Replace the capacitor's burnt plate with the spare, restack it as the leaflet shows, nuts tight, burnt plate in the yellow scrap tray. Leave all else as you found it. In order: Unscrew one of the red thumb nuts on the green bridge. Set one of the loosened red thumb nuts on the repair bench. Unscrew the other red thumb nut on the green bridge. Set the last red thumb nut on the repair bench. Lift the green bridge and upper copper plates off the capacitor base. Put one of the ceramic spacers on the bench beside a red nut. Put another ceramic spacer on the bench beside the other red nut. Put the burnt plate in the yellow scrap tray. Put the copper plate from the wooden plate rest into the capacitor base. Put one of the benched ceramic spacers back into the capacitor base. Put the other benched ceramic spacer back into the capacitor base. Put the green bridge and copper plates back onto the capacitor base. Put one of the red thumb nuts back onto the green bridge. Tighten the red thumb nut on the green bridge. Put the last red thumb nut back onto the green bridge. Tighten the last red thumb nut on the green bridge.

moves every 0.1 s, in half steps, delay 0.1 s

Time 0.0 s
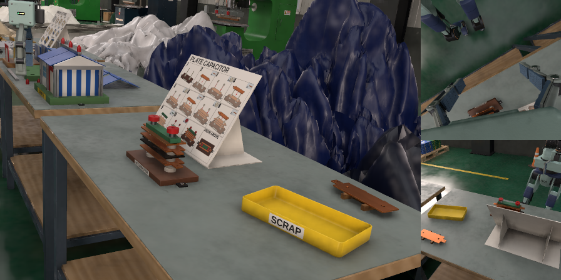C518 R376563567499600500479500598138e326438521

hold
B501499501
B504496502
B509492505
B513487507
B517483510
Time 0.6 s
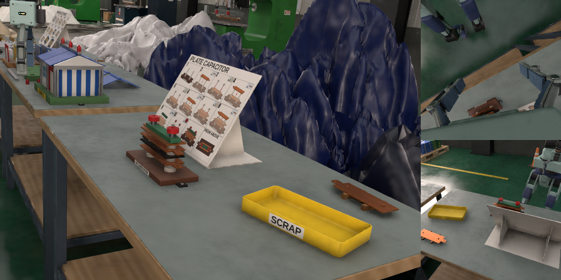C518 R378563566500600500478500597138e330438519

B521479512
B525476514
B528473516
B531470518
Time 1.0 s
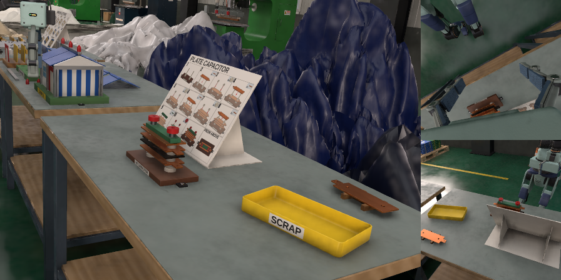C518 R387563562500600500474500597138e341438512

B533468519
B536466520
B537465520
B539463522
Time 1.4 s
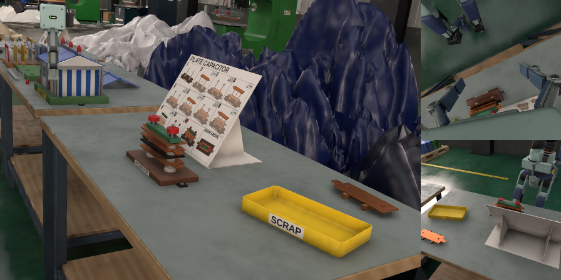C518 R401562557500600500469500595138e359438504

B539463522
B539463522
B538463522
B538464522
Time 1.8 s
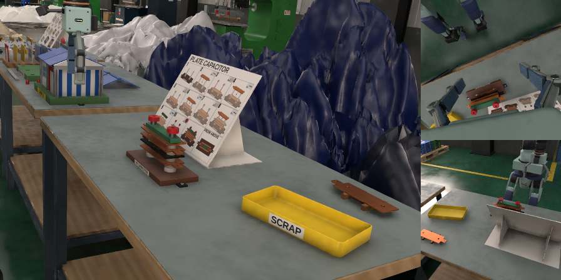C518 R418563552500600500462500593138e379438496

B537465521
B536466520
B533468519
B530471517
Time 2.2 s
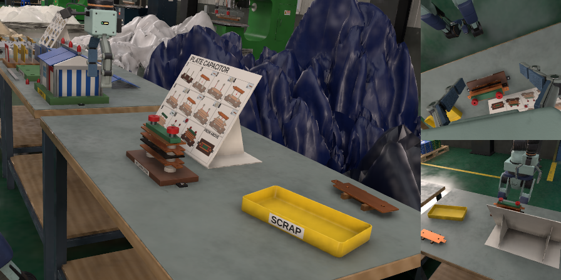C518 R433563548500600500457500590138e397438490

B527474515
B524477513
B520480512
B516484510
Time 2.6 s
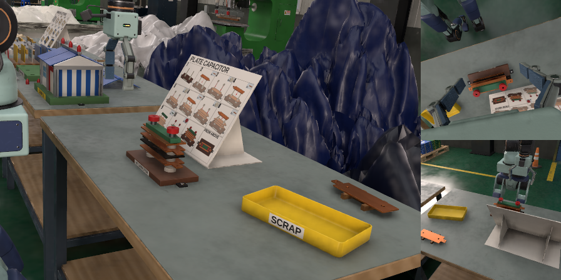C518 R445563546500600500453500588138e410438487

B512489507
B508493504
hold
hold
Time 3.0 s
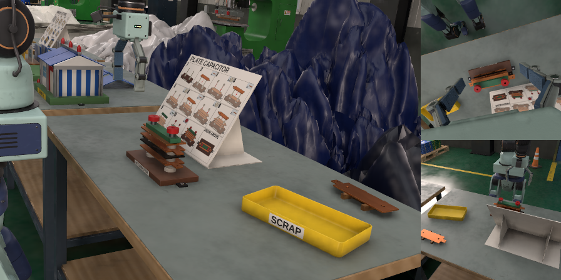C518 R449563545499600500451500587138e415438486

hold
hold
hold
R503504505500520500460
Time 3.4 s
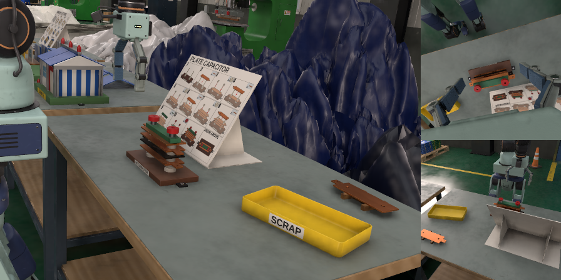C518 R449563545500600500451500587138e415438486

R509508510502546500460
R517514519502572500460
R522518521500594500460
R521520526500602500460
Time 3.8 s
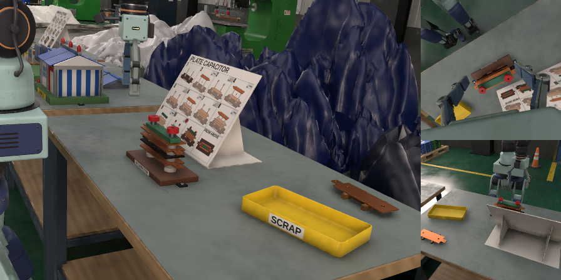C518 R451565548500600500489500599106e417439491

R523520525500608500460
R522518523500606500460
R523520525502608500473
R521520526502608500500
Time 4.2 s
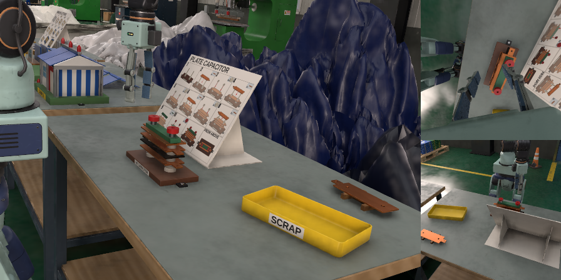C518 R456569554500600499564501577048e419443499

R521520526502606500500
R523520525500606500500
R522520523500606500500
R523520525502606500500
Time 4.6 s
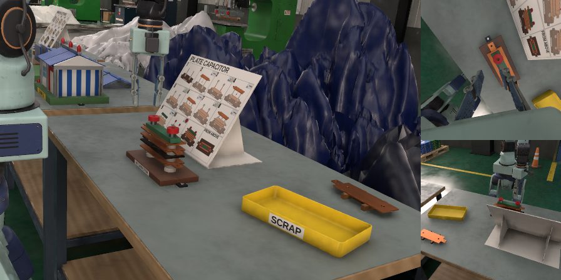C518 R461573559499600500600501506043e419447509

R520518524501598498500
R515514519500580498500e481522540
R509510512500554500500e476518535
R506504507502528500500e482510521
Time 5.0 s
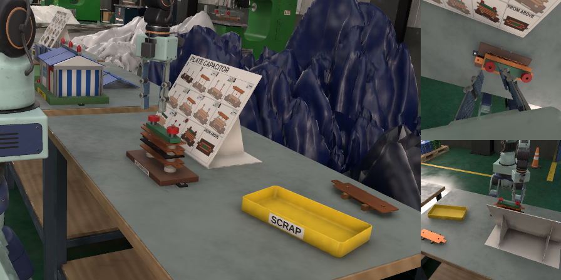C518 R465577564500600499583500444043e416452517

hold
hold
hold
R500518498e497508513
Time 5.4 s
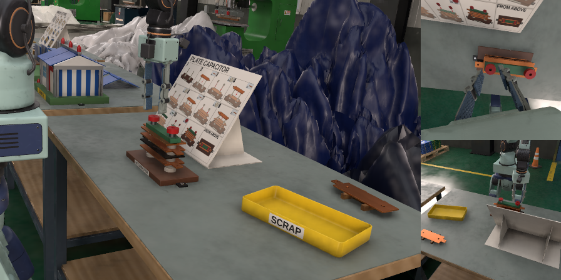C518 R465577564500600500578500438043e415452518

R498534499e493520529
R498542500e492524533
R499536502e493522529
R500522500
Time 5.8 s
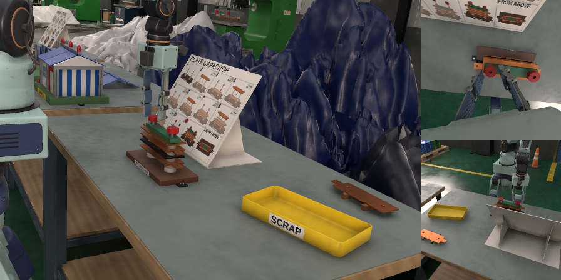C518 R465584564500600500578500438043e413457524

hold
hold
hold
R500500500500500500460
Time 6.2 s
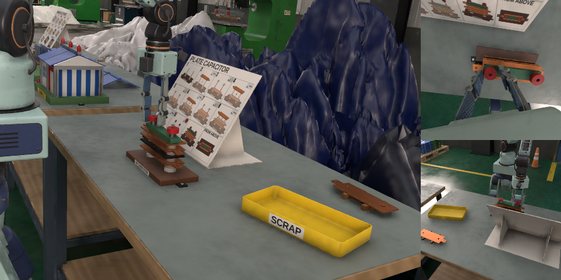C518 R465586564500600500578500438043e413457524

R500500500500500500460
R500500500500500500460
R500500500498500500466
hold
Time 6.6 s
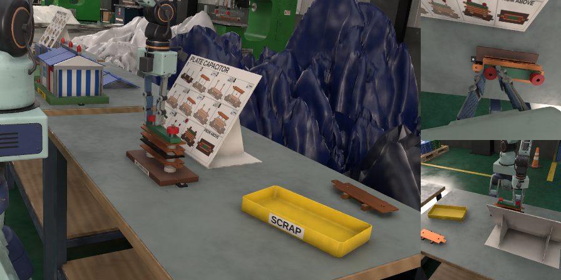C518 R465586564500600500578500438028e413457525

hold
R502500500500492500500
R502500500500458500500
R502500500500420500500
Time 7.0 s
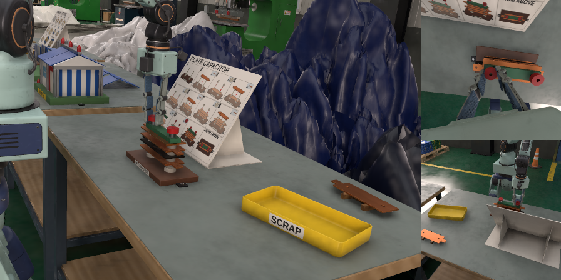C518 R465586564500600500582500443028e414457524

R502500500500394500500
R500500500500382500500
R500500500500380498500
R500500500500380498500
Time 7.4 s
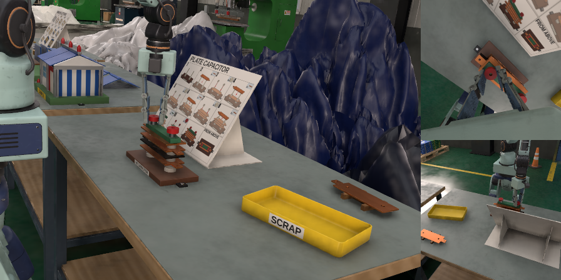C518 R465586564500600500598500518028e421455519

R500500500500382498500
R500500500500380498500
R500500500500380498500
R500500498500382500500
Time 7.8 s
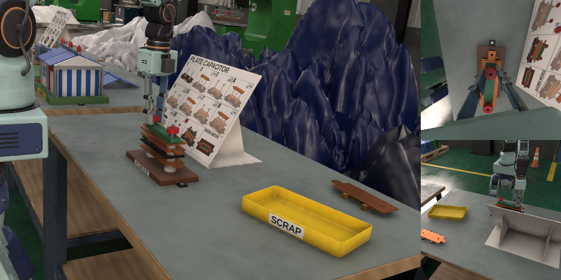C518 R465586564500600500548500588028e427454515

R500500498500380500500
R498500499500382498500
R498500499500384498500
R500500498500384500500
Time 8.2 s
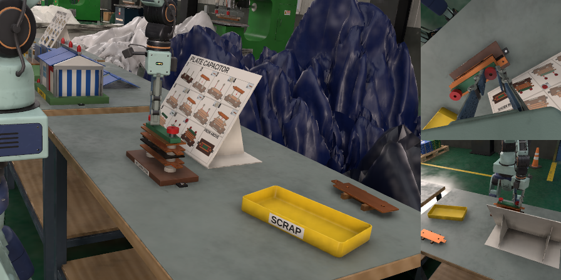C518 R465586565500600500462500593028e434454511

R499500496500380500500
R499500496500380498500
R499500496500384498500
R499500496500382498500
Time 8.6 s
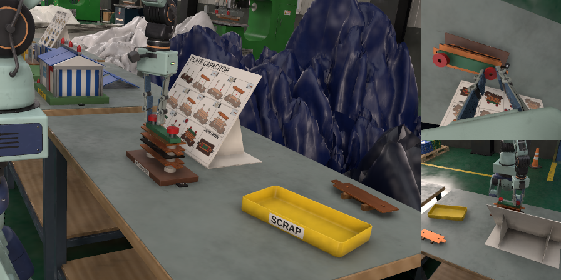C518 R465586565500600500404500529028e440455506

R501500496500380498500
R501500496500380498500
R501500496500382498500
R501500496500380498500
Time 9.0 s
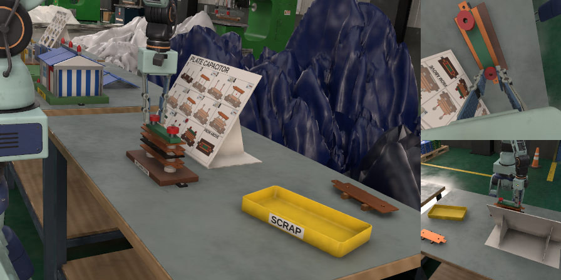C518 R465586565499600500418499443028e448457502

R501500496500382498500
R503500497500380498500
R503500497500380498500
R503500497501382498500
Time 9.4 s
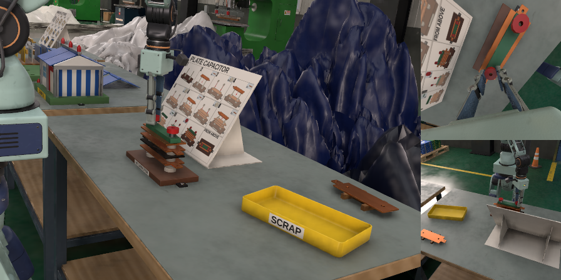C518 R465586565499600500493500400028e455460497

R503500497501384498500
R503500497501384498500
R502500500500388500500
R502500500500400500500
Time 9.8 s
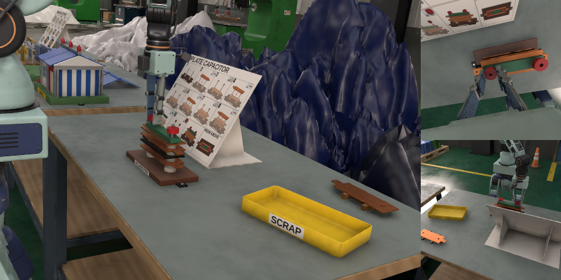C518 R465586564500600500571500430028e462465493

R502500500502440500500
R502500500502480500500
hold
hold
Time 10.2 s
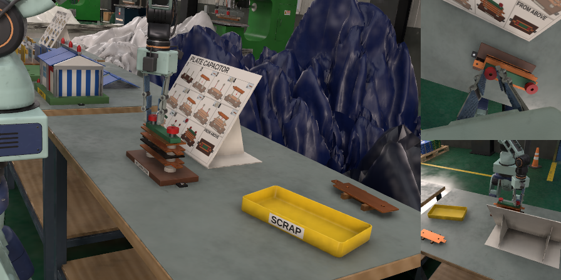C518 R465585564500600500592500461028e465467492

R502500500500500500515
hold
hold
hold
